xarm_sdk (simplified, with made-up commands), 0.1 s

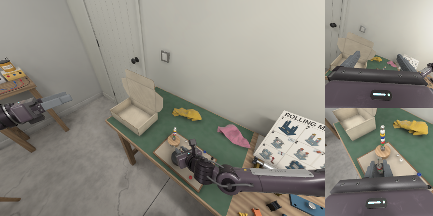R 456 -102 941, 74 25 -62, 32 -95 0, 24. L 490 328 1270, 69 -72 -7, -65 -66 37, 110. Base. Camera 137 -1 1539, 73 -2 -68, -3 -100 0
right.set_servo_cartesian([456.3, -102.3, 940.8, -179.6, -51.5, 18.2])
right.set_gripper_position(182)
left.set_servo_cartesian([489.9, 328.5, 1269.9, 100.7, -67.7, 34.0])
left.set_gripper_position(850)
base.move(0.0, 0.0, 0.0)

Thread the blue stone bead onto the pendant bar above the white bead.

right.set_servo_cartesian([453.9, -103.5, 942.0, -179.5, -51.5, 18.1])
left.set_servo_cartesian([489.9, 328.5, 1270.0, 100.7, -67.8, 34.0])
